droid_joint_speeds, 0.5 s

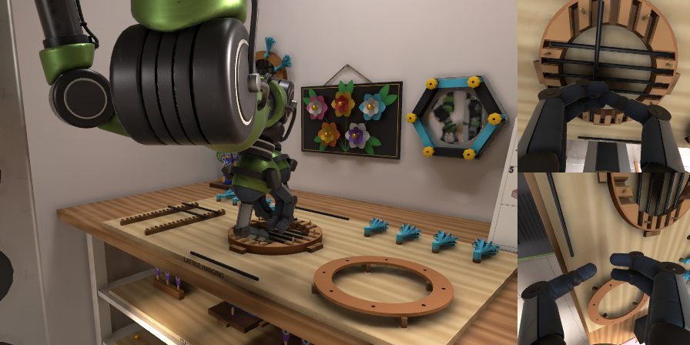R joints -33 -15 110 13 -113 35, 322 -69 820, 31 0 -95, 95 0 31, 17, tips 0 -18 129, 12 16 130, -12 16 131. L joints -15 2 88 38 -81 100, 457 57 795, 0 3 -100, -2 -100 -3, 0, tips 0 4 129, 12 -4 131, -12 -4 130. Torso joints 694. Base. Camera -181 -543 1048, 70 70 -17, 70 -71 -2

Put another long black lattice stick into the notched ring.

[0.00, 0.00, 0.00, 0.00, 0.00, 0.00, 0.87, 0.000, 0.000, 0.000, 0.000, 0.000, 0.000, 0.000, 0.000, 0.000, -0.04, 0.05, -0.01, -0.23, -0.03, -0.02, 0.86, 0.000, 0.026, 0.001, 0.000, -0.027, 0.001, 0.000, -0.026, 0.001, 0.000, 0.000, 0.000, 0.000]
